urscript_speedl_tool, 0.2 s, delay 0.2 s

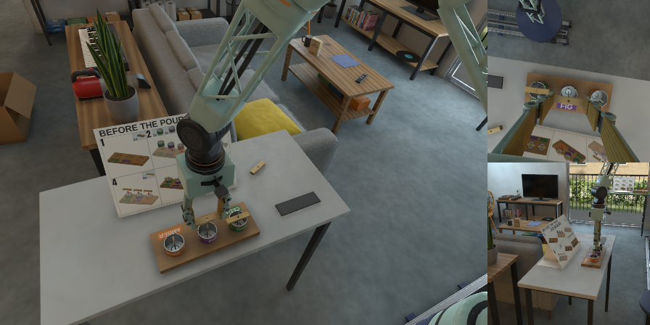R -46 732 456, 0 100 0, -90 0 -44, 76. Base. Camera 872, 6 73 68, 100 -8 0

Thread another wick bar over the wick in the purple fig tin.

speedl(in_tool([0.000, 0.000, 0.000, 0.00, 0.00, 0.00]), a=5)
rq_move(158)
set_base([0.000, 0.000, 0.00])
